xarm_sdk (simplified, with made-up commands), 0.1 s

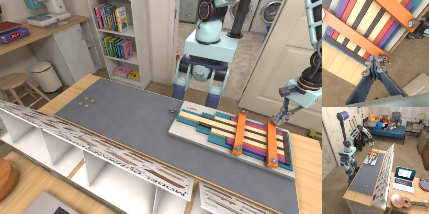R 358 412 105, 0 0 -100, -62 -78 0, 0. Base. Camera 949 151 610, -64 -31 -71, -42 91 -1
arm.set_servo_cartesian([358.2, 412.4, 104.6, -179.8, -0.1, -38.7])
arm.set_gripper_position(0)
base.move(0.0, 0.0, 0.0)

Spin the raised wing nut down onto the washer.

arm.set_servo_cartesian([352.2, 380.4, 104.6, -179.8, -0.1, -35.2])
